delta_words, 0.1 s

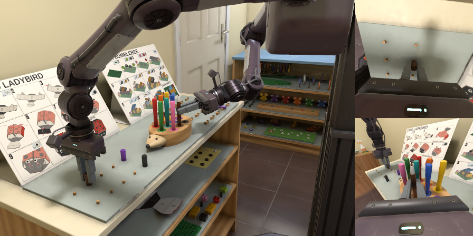R -1 355 984, -94 22 -27, -27 0 96, 13. L -254 433 696, 0 100 1, -87 0 49, 15. Base. Camera 468, -1 36 93, 100 3 0

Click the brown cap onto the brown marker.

R down 16 tipaway 0 close 13 L up 22 tipaway 0 close 15 B500500500
